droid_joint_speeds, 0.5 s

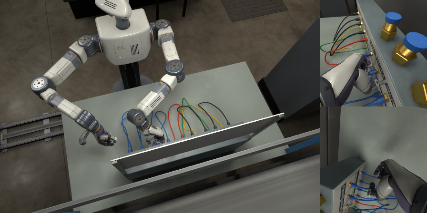R joints 93 53 -82 93 -87 70 -28, 646 -198 169, 46 78 -42, 0 -47 -88, 14, tips 17 26 106, 17 68 108, 6 43 74, -10 40 67, -22 39 60. L joints 101 -1 -100 57 -113 95 -18, 716 1 154, 57 -20 -80, -1 -97 24, 3, tips 17 -34 106, 18 -57 109, 6 -45 63, -10 -43 56, -22 -42 51. Torso joints 651. Base. Camera 981 -84 1350, -37 13 -92, 28 96 2

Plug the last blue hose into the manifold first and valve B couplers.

[0.34, 0.10, -0.07, 0.66, -0.27, 0.43, 0.52, 0.85, 0.000, 0.000, 0.000, 0.000, 0.000, 0.000, 0.000, 0.000, 0.000, 0.000, 0.000, 0.000, 0.000, 0.000, 0.000, 0.00, 0.01, 0.00, 0.02, 0.00, 0.00, 0.01, 0.91, -0.007, 0.052, 0.028, -0.013, -0.061, 0.033, 0.000, 0.000, 0.000, 0.000, 0.000, 0.000, 0.000, 0.000, 0.000, 0.002, 0.000, 0.000, 0.000]
